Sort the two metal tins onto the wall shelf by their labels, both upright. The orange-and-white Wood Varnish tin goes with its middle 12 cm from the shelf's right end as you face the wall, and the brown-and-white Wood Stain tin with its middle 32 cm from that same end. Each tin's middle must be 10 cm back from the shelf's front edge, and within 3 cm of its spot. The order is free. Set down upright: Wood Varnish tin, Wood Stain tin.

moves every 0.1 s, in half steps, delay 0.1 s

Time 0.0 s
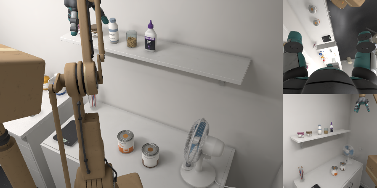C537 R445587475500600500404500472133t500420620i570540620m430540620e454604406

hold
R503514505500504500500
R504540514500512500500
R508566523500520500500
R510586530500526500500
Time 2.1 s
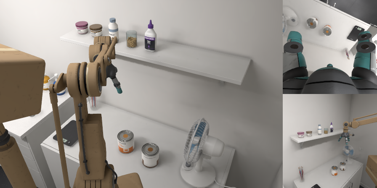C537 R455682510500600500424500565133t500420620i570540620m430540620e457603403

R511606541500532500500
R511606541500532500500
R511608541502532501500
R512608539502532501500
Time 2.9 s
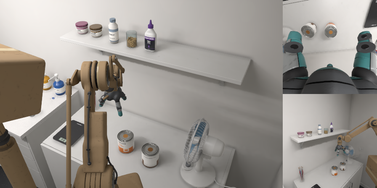C537 R459728527500600500462500593133t500420620i570540620m430540620e458619434

R512606539500532500500
R512606539500534500500
R512602539500532500500
R511598536500530500500
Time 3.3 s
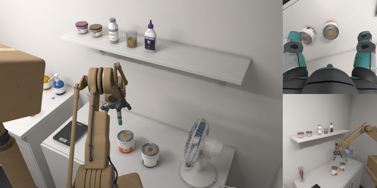C537 R462751535500600500486500599133t500420620i570540620m430540620e459635449

R508586531500524500500
R507566525500520500500
R504540514500512500500
R503516505502506499500
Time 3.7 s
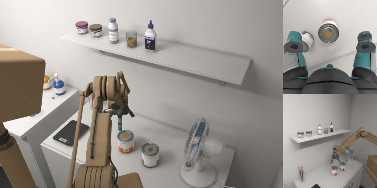C537 R464768541500600499503501600133t500420620i570540620m430540620e460650459

R500502500
R499498498500500500500
hold
hold
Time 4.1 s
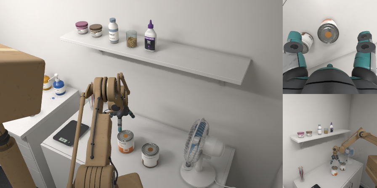C537 R464769541500600500504500600133t500420620i570540620m430540620e460652460

R500504500
R500518500e500518500
R500536500e499534502
R500544500e499542502
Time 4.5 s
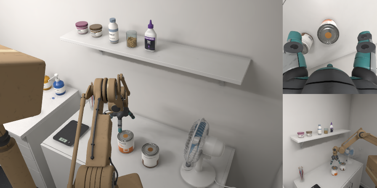C537 R464772541500600500504500600133t500420620i570540620m430540620e460654460

R500538500e500538500
R501532498e501534498
R501532498e501534498
R500526500e499530496
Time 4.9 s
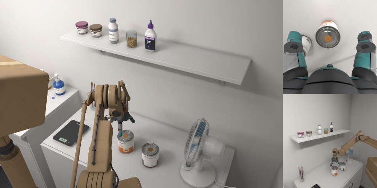C537 R464780541500600500504500600133t500420620i570540620m430540620e460662461

Re499516496
hold
hold
R501500498
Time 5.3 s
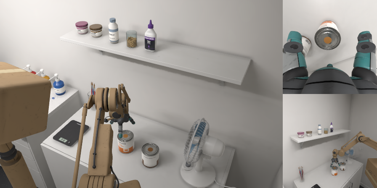C537 R464782542500600500504500600133t500420620i570540620m430540620e460666460

hold
R502506499
R508522500
R516540501
R520550502
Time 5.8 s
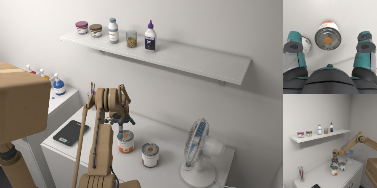C537 R464784541500600500504500600133t500420620i570540620m430540620e461667461

R518552501
R513544499
R508532500
R504518499
